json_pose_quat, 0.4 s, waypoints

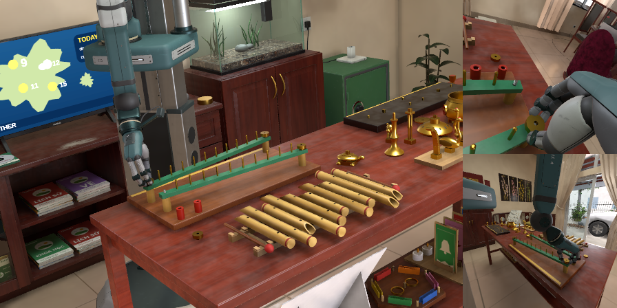R 437 239 869, -4 28 -96, 99 14 0, 18, tips 9 31 123, 23 64 125, 6 65 124. Base. Camera 1891 1069 1551, -87 -34 -36, -33 94 -10
{"arm": {"position": [0.437, 0.239, 0.869], "rotation": [0.108, -0.648, -0.748, -0.095], "gripper": 0.018, "thumb": [0.009, 0.031, 0.123], "index": [0.023, 0.064, 0.125], "middle": [0.006, 0.065, 0.124]}, "base": [0.000, 0.000, 0.000]}

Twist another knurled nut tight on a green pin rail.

{"arm": {"rotation": [0.109, -0.650, -0.746, -0.095], "gripper": 0.034, "thumb": [0.012, 0.021, 0.123], "index": [0.023, 0.072, 0.125], "middle": [0.006, 0.074, 0.125]}}
